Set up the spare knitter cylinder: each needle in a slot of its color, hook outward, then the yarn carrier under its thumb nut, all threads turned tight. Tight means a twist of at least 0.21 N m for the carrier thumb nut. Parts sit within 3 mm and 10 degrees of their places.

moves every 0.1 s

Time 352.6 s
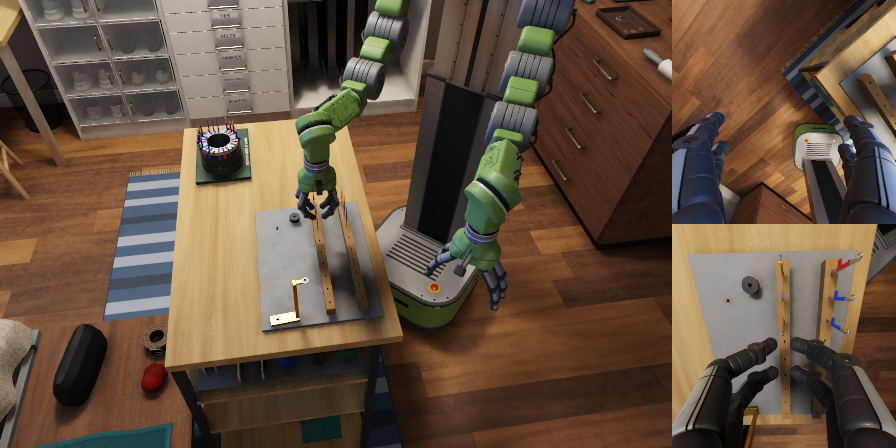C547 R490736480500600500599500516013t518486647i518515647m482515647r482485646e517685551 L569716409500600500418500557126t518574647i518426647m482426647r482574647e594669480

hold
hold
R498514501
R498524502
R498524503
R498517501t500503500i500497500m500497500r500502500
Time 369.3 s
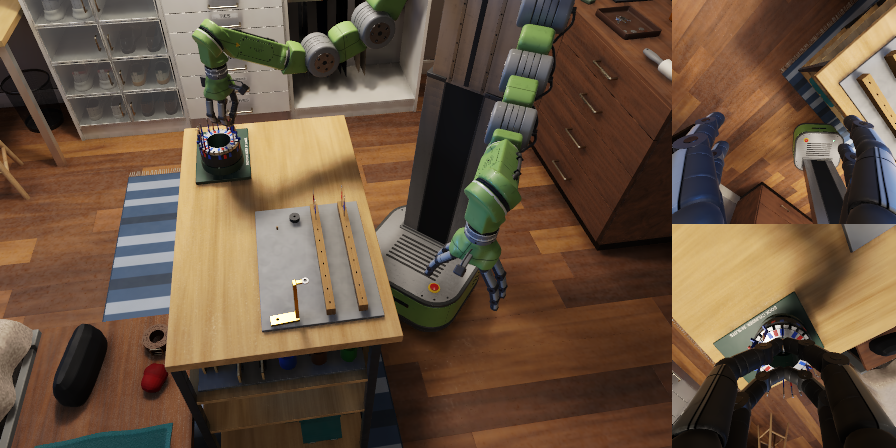C547 R421724559499600498465498406000t518494645i518505646m482504645r482495645e487688586 L569716410500600500418500557126t518574647i518426647m482426647r482574647e594669480

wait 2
R498503500
hold
R498502499
Ri500465475
hold
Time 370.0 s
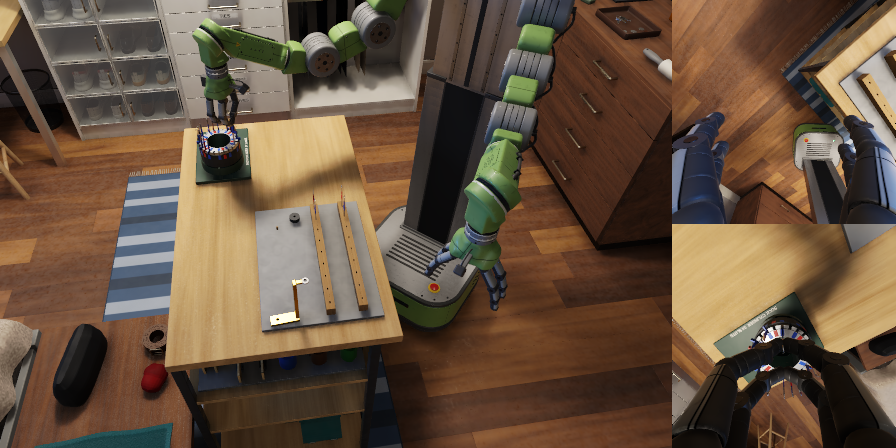C547 R421724559499600498465498406000t518494645i518505646m482504645r482495645e487688586 L569716410500600500418500557126t518574647i518426647m482426647r482574647e594669480

hold
R497506500
R496510500
R497515499
R497519499
R498519499
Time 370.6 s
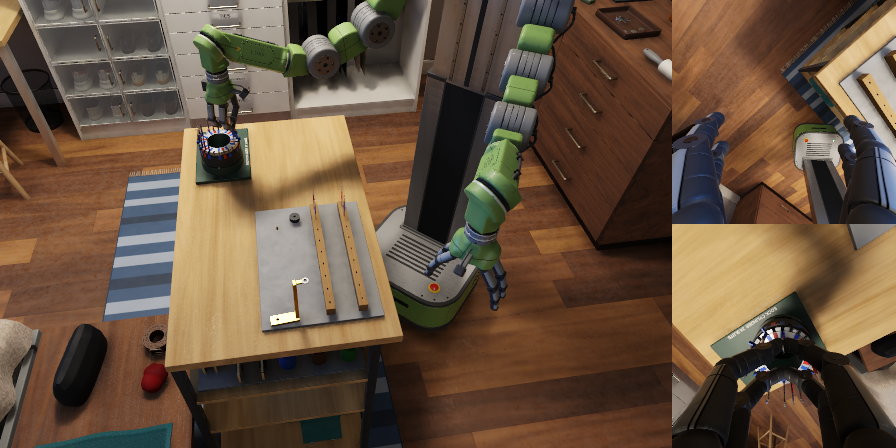C547 R421729559499600498465498406000t518494645i518505646m482504645r482495645e488690586 L569716410500600500418500557126t518574647i518426647m482426647r482574647e594669480

R497516499
R497512499
R498508499t500521488i500471482m500471481r500528482
R498505500t500508496i500488494m500488494r500512494
Rt500499500i500501500m500500501r500499500
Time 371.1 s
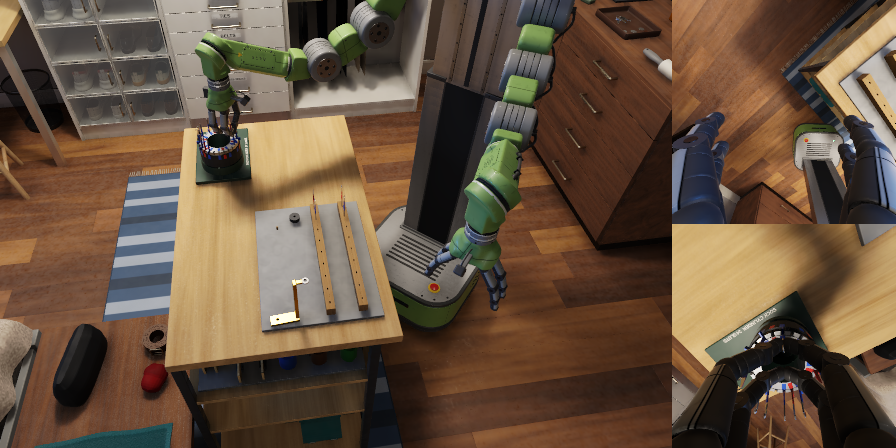C547 R421733559499600498465498406000t518493646i518505646m482505646r482495645e488692586 L569716410500600500418500557126t518574647i518426647m482426647r482574647e594669480

Rt500499500m500501500
Rt500499500i500501500m500501500r500499500
Rt500499499i500501499m500501499r500499499
Rm500501499
Rt500499500
R498502499t500498500i500502500m500502500r500498500
R498496499t500495501i500506501m500506501r500495501
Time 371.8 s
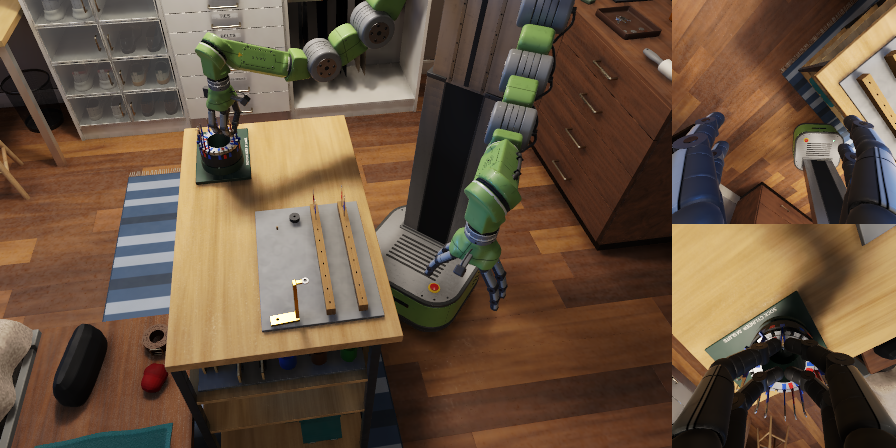C547 R421733559499600498465498406003t518490645i518508646m482508645r482491645e488692586 L569716410500600500418500557126t518574647i518426647m482426647r482574647e594669480

R499488498t500496501i500506501m500506501
R506485491500498500500m500505501r500496502
R515488481500493500500r500497501
R527496468500481500500t500499500i500501500m500502500
R535504459500468499500
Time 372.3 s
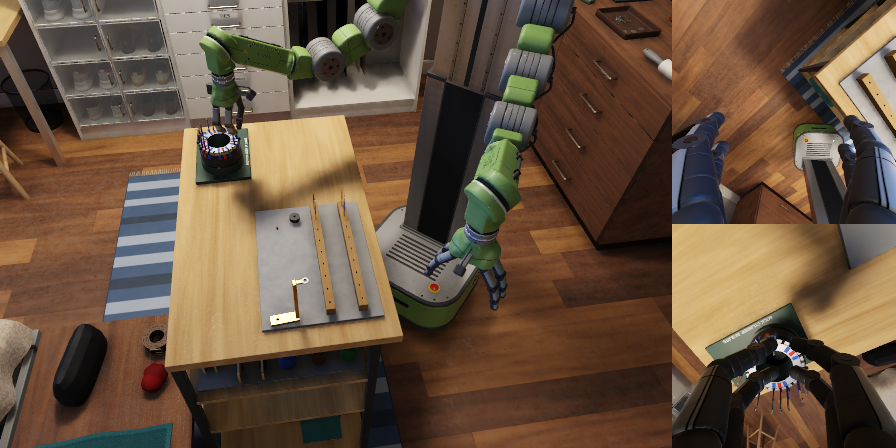C547 R427726552498600498478497403013t518486646i518514647m482514647r482486647e492691583 L569716410500600500418500557126t518574647i518426647m482426647r482574647e594669480

R539509455501458499500
R539510455501455499500
R539510456500454499500
R540510456500453499500
R542509457500453500500
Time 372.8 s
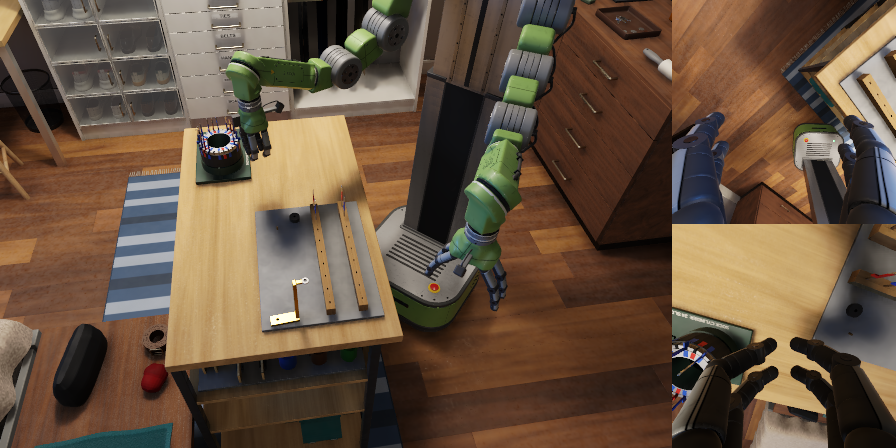C547 R449730528501600499555499416014t518485646i518515647m482515646r482485647e503691575 L569716409500600500418500557126t518574647i518426647m482426647r482574647e594669480

R543509458500453500500
R544509458500454500500
R545509459500454500500
R546509460500455500500
R545509461500458500500
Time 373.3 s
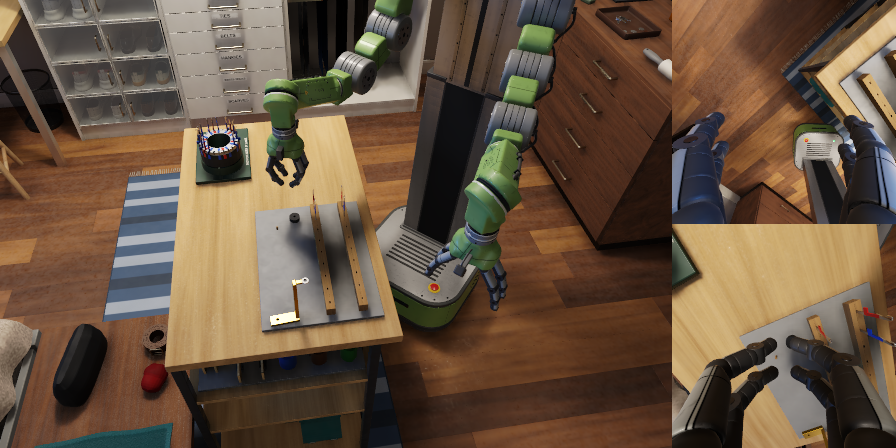C547 R472734506500600500599500486014t518485646i518515647m482515646r482485647e513691567 L569716409500600500418500557126t518574647i518426647m482426647r482574647e594669480

R541509464500470500500
R534508469499484499500
R523506477499494499500
R514504486
R506502493
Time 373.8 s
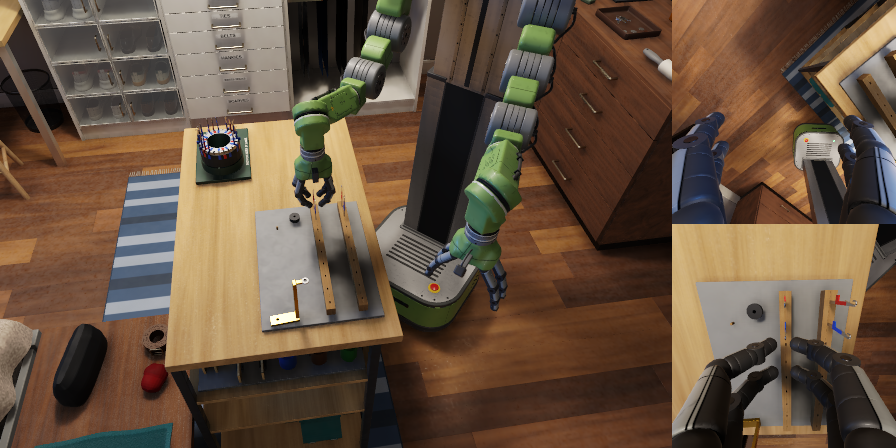C547 R488736491500600501599500516014t518485646i518515647m482515646r482485647e518690559 L569716409500600500418500557126t518574647i518426647m482426647r482574647e594669480

hold
hold
hold
hold
hold
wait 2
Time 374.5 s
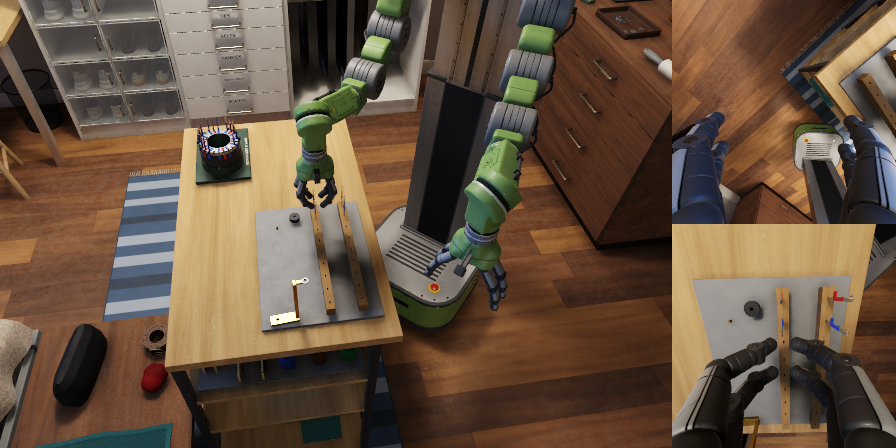C547 R489736491500600500599500516014t518485646i518515647m482515646r482485647e518690559 L569716409500600500418500557126t518574647i518426647m482426647r482574647e594669480

R498513501
R498523502
R498524502500500500500
R497517501t500502500i500497500m500498500r500503500
R498510500t500504500i500495500m500495500r500505500
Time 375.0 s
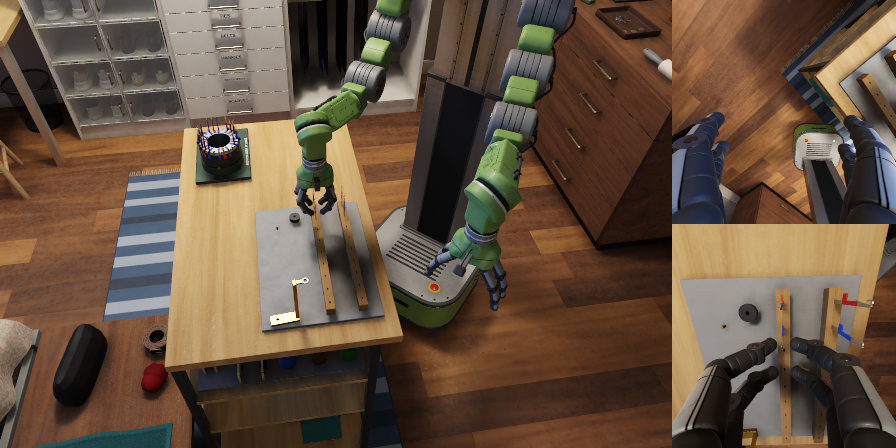C547 R489744491500600500599500516013t518486646i518514647m482515646r482486647e519693560 L569716410500600500418500557126t518574647i518426647m482426647r482574647e594669480

Rt500504500i500495500
Rt500504500i500495500m500495500r500505500
R498502500t500504500i500495500m500495500r500505500
R498502500t500504500i500495500m500495500r500505500
Rt500504500i500496500m500495500r500504500
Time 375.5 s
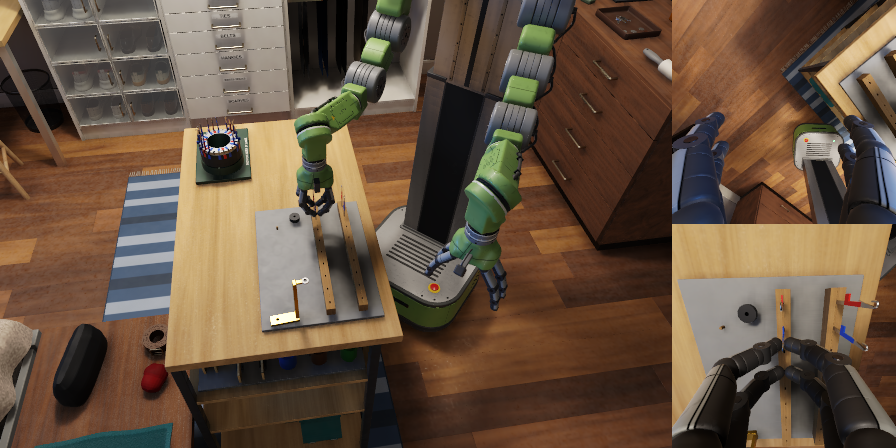C547 R489745492500600500599500516000t518492647i518507647m482508647r482493647e519694561 L569716410500600500418500557126t518574647i518426647m482426647r482574647e594669480

R498501499t500505498i500491496m500493497r500507497
R498499499t500514492i500477486m500479487r500522487
R499494500t500523485i500465475m500467476r500533476
R499489500t500525484i500464474m500465475r500535474
R499483499t500525484
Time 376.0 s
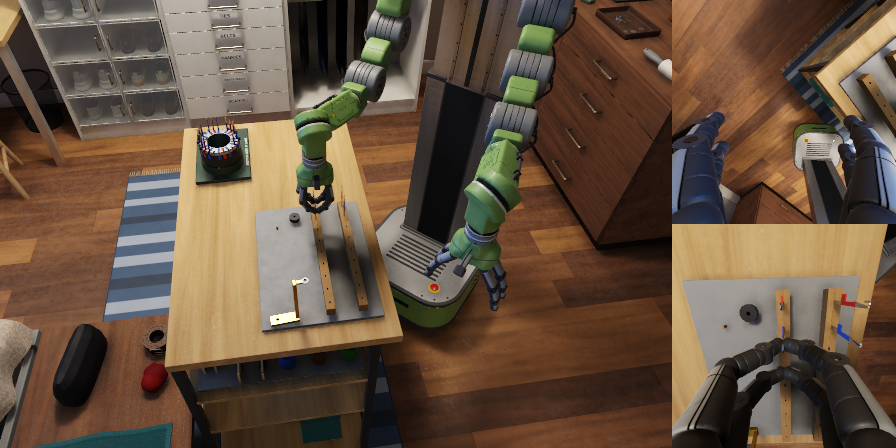C547 R489742492500600500599500516000t518494645i518505646m482505645r482495645e519693560 L569716409500600500418500557126t518574647i518426647m482426647r482574647e594669480

R497478500r500535475
R491474504500502500500
R483473510500506500500t500524485
R468477518500520500500
R455483525501536499500
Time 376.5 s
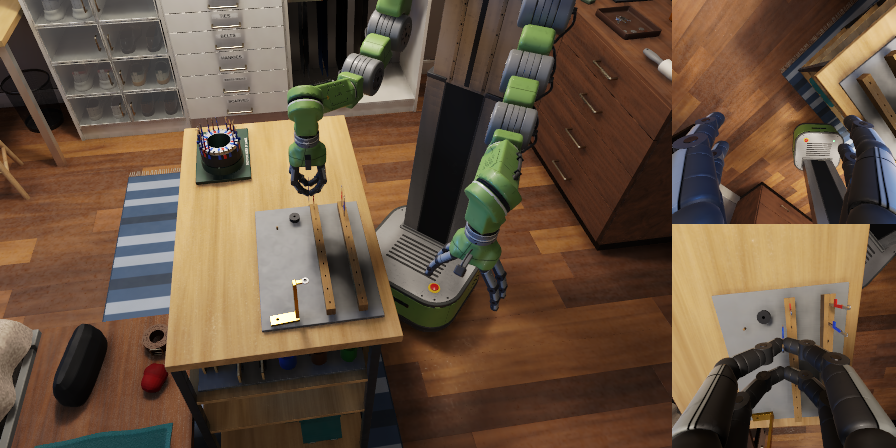C547 R482728496499600499600501503000t519494645i518505646m482505645r482495645e516688561 L569716409500600500418500557126t518574647i518426647m482426647r482574647e594669480

R451490528501546499500
R453494527500550500500e486494510 Le505502499
R456497527500552500500e488494511
R458497528501552500500e488493511
R459497529501552500500e488494511 Le505502500
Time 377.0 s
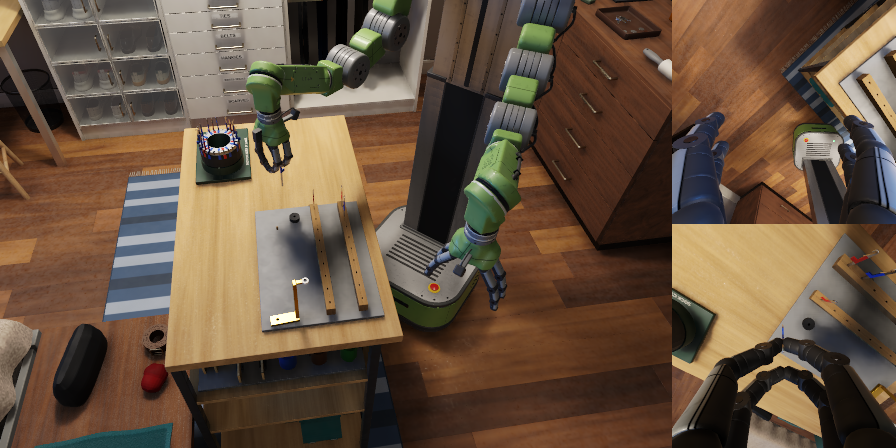C547 R459724512500600499565499424000t518494645i518505646m482505645r482495645e506685567 L569716410500600500418500557126t518574647i518426647m482426647r482574647e594669480

R459497530500552501500e489494512 Le505503499
R461498531500552501500e489496512
R463498531501553500500e488497511
R464498531501552500500e488496511
R465497531500552500500e488495511
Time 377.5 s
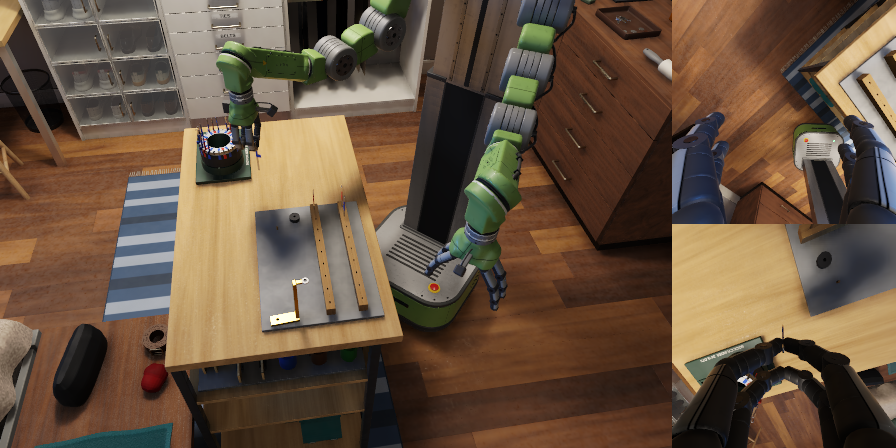C547 R440721529500600500475500403000t519494645i518505646m482505645r482495645e497682573 L569716410500600500418500557126t518574647i518426647m482426647r482574647e594670480

R467497530500552500500e489494511
R468497529501552501500e488495510
R467498529501552501500e488494510
R465498530500550500500e486493510
R462497529500537500500e484491510
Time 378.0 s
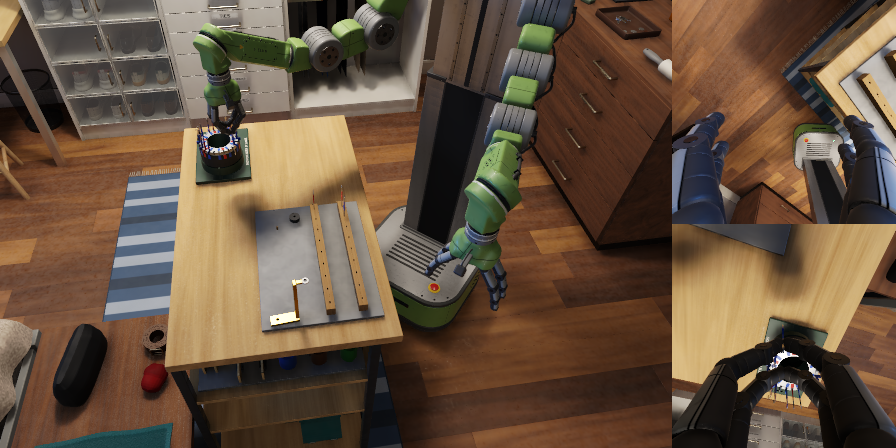C547 R424718546500600501407500463000t518494645i518505646m482505645r482495645e488679579 L569716410500600500418500557126t518574647i518426647m482426647r482574647e594670480

R462500527501522500500 Le505499499
R471504518500510501500
R483508509500503501500
R494508503
hold
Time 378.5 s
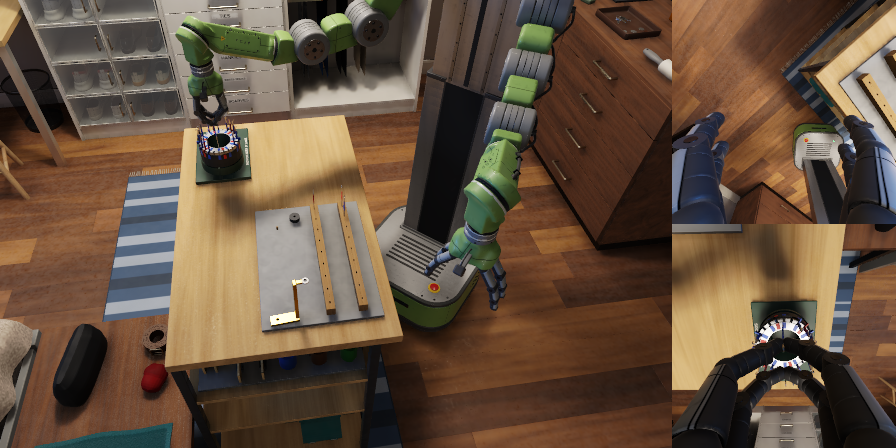C547 R413719555500600501401500483000t518494645i518505646m482505645r482495645e480676582 L569716410500600500418500557126t518574647i518426647m482426647r482574647e594670480

hold
R497503498500500500500
hold
hold
hold
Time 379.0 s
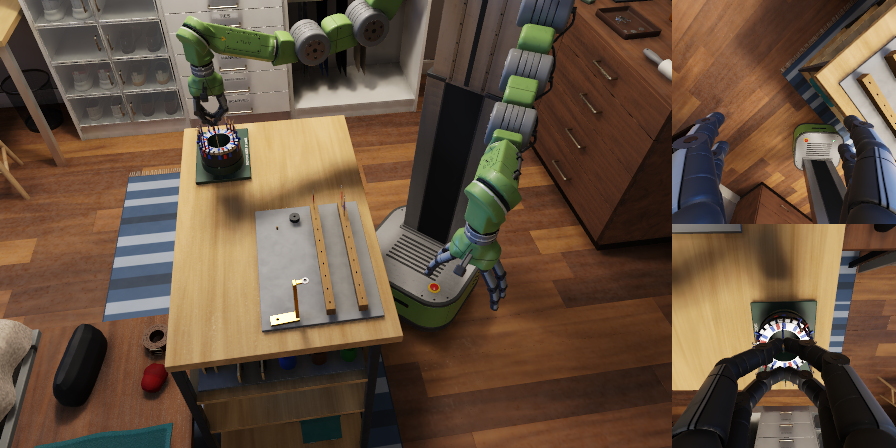C547 R413719555500600501401500483000t518494645i518505646m482505645r482495645e480676582 L569716410500600500418500557126t518574647i518426647m482426647r482574647e594670480

hold
R498503498
R498504496500500501500
R498505495
R498506495500500501500
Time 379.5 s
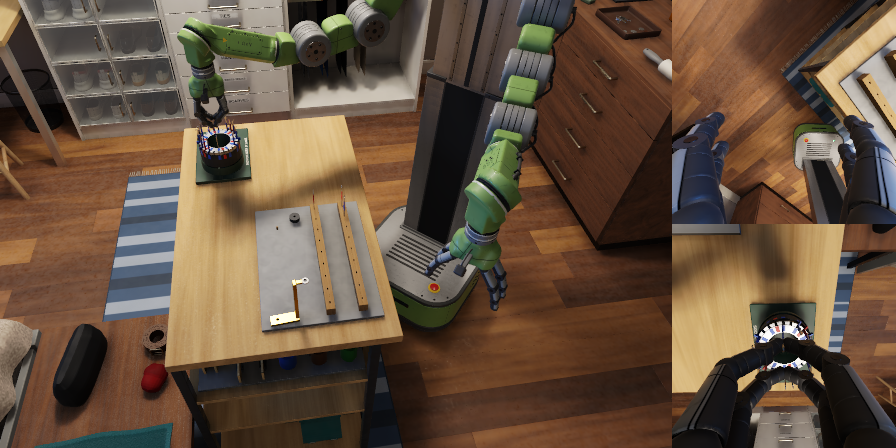C547 R414720554499600501401499483000t518494645i518505646m482505645r482495645e481677581 L569716410500600500418500557126t518574647i518426647m482426647r482574647e594670480

R498507496
R498508497
R498508498
R497508499
R497508500
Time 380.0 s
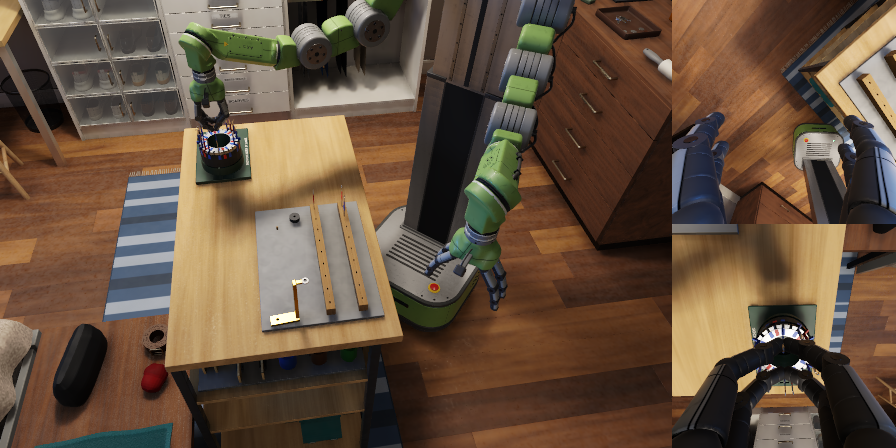C547 R414723553498600501401498483000t519494645i518505646m482505645r482495645e481679581 L569716410500600500418500557126t518574647i518426647m482426647r482574647e594670480

R497508500
hold
R497504500
hold
hold
hold
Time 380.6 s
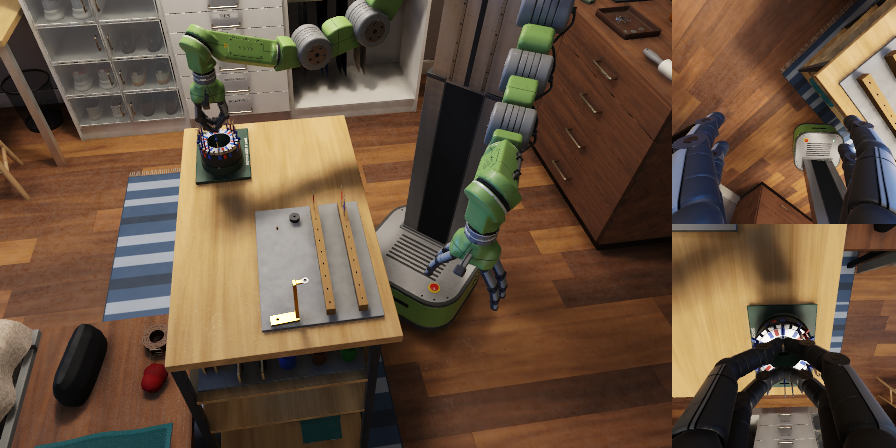C547 R414724553498600501401498483000t519494645i518505646m482505645r482495645e482679581 L569716410500600500418500557126t518574647i518426647m482426647r482574647e594670480

R497506499
R497509500
R497515500
R498519499
R498520499
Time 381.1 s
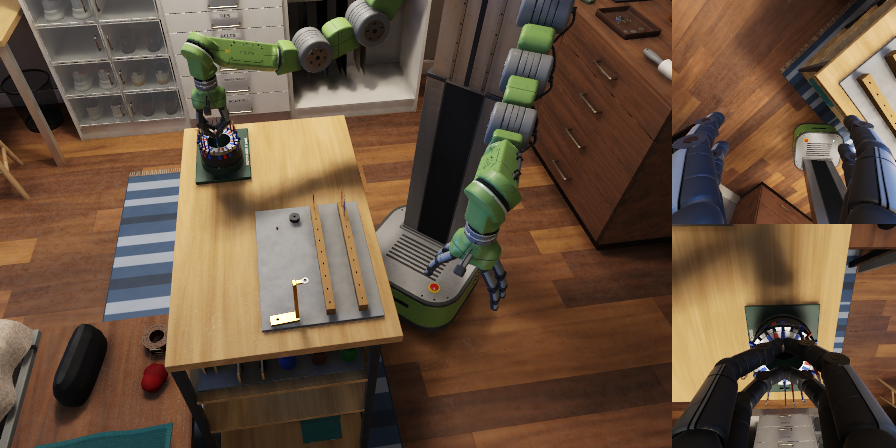C547 R414730553498600501401498483000t519494645i518505646m482505645r482495645e482682582 L569716410500600500418500557126t518574647i518426647m482426647r482574647e594670480

R498516499
R497511499
R497508499t500519489i500472482m500473483r500528482
Rt500507497i500489495m500490495r500510495
Rt500499500i500501500m500501500r500499500
Rt500499500r500499500
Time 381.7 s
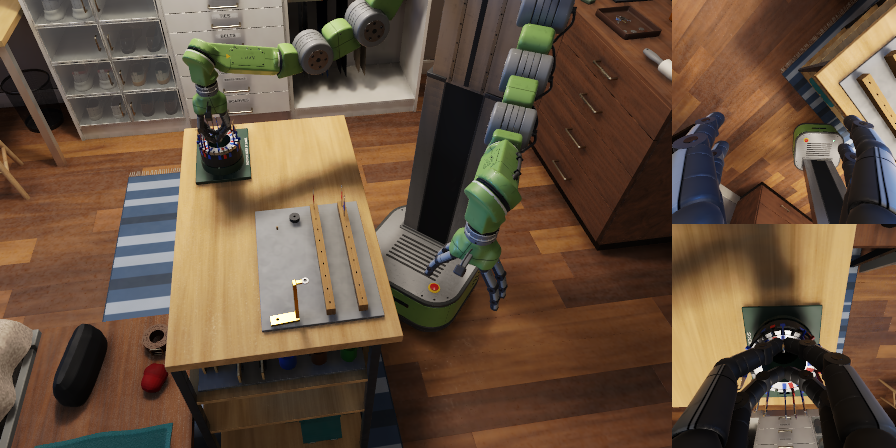C547 R414733553498600501401498483000t518493646i518506646m482506646r482495646e482683582 L569716410500600500418500557126t518574647i518426647m482426647r482574647e594670480

Rt500499500i500501500m500501500r500499500
Rt500499499i500501499m500501499r500499499
Rt500499499
hold
R498501499t500498500i500502500m500502500r500498500
R498494499t500495501i500506501m500506501r500494501
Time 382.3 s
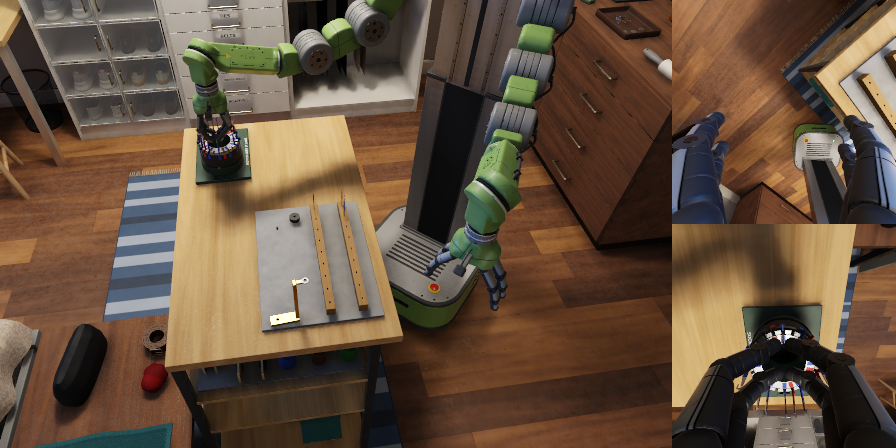C547 R414733553498600501401498483004t518489645i518509646m482509645r482491645e483683582 L569716410500600500418500557126t518574647i518426647m482426647r482574647e594670480

R501486498t500496501r500494501
R513485491500495500500t500497501m500505501r500495501
R527489483500488500500i500502500
R536497476500473499500
R539503473500460499500
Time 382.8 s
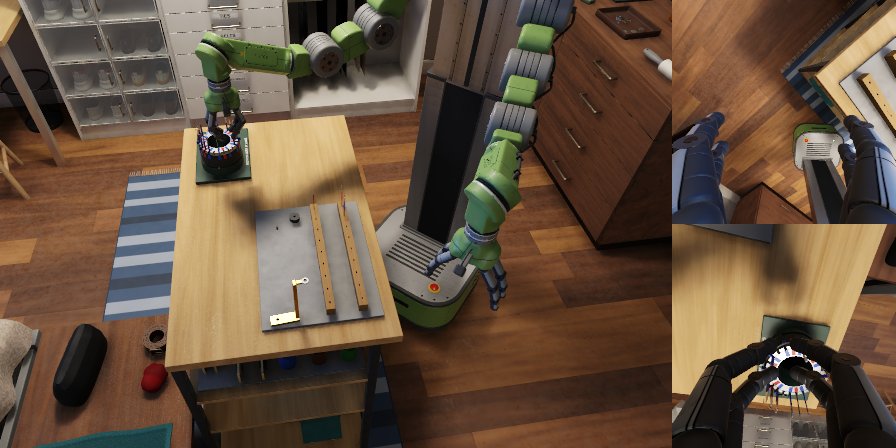C547 R426726546498600500410498457013t518486646i518514646m482514646r482486646e489684580 L569716410500600500418500557126t518574647i518426647m482426647r482574647e594670480

R538507472501452499500
R536508472501449499500
R536508471500448499500
R537508471500449499500
R538508471501449499500
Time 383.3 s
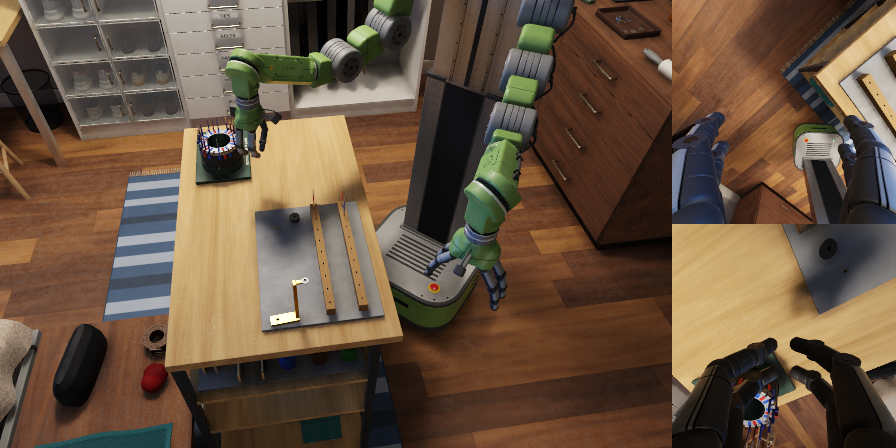C547 R446729530498600499479499402013t518486646i518515646m482514646r482486646e502687577 L569716410500600500418500557126t518574647i518426647m482426647r482574647e594670480

R539508471501449499500t500499500
R541507470500449499500e525496496 Le505503500
R543507470500449499500
R544508472501449499500
R545508473501449499500
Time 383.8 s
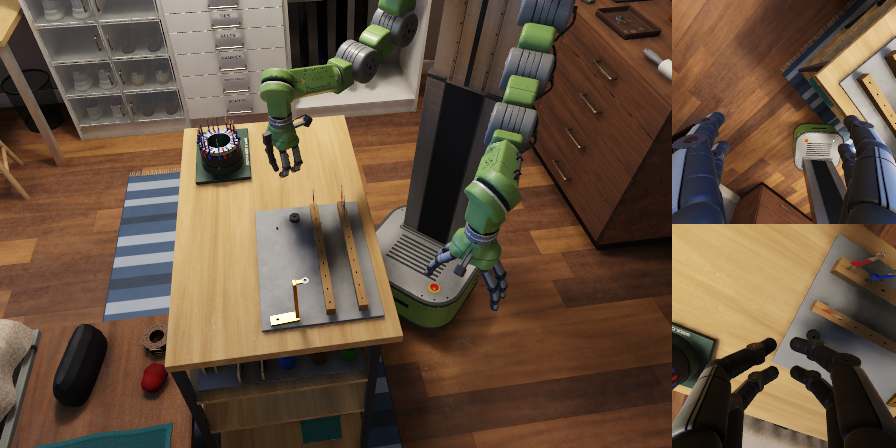C547 R469732515500600500567500425014t518485646i518515646m482515646r482486646e513686574 L569716410500600500418500557126t518574647i518426647m482426647r482574647e594670480

R546507473500450499500
R548507474500450499500
R551508474500450500500
R553507474500453500500
R551507476500466499500
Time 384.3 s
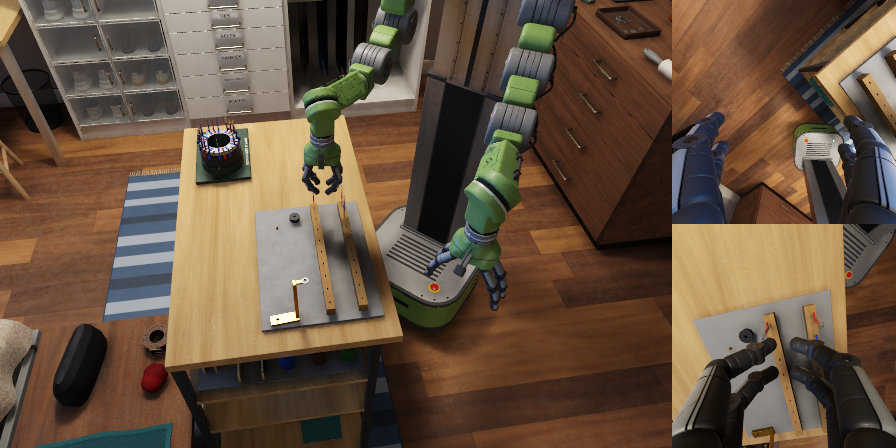C547 R496735500499600500600501503014t518485646i518515646m482515646r482486646e523685570 L569716410500600500418500557126t518574647i518426647m482426647r482574647e594670480

R545507478500480499500e518497492 Le505503499
R532506483499491499500
R518504489
R507503495
hold
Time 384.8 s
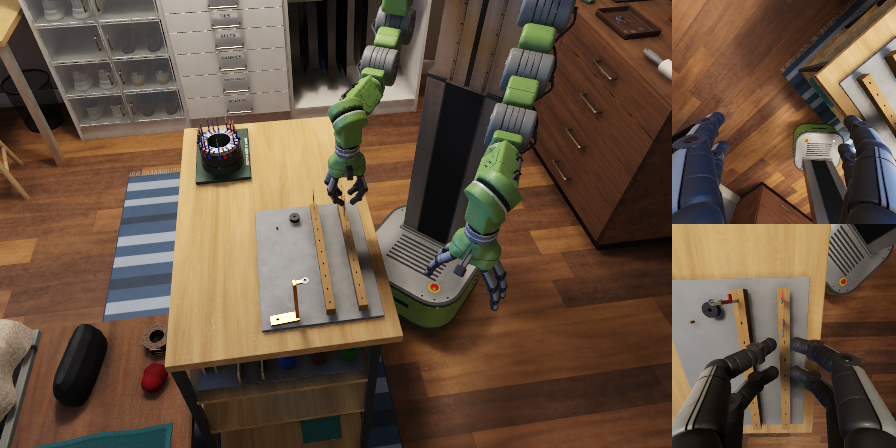C547 R509736494500600500599500516014t518485646i518515646m482515646r482486646e528685567 L569716409500600500418500557126t518574647i518426647m482426647r482574647e594670480

hold
hold
R498512501
R498522502
R498523502
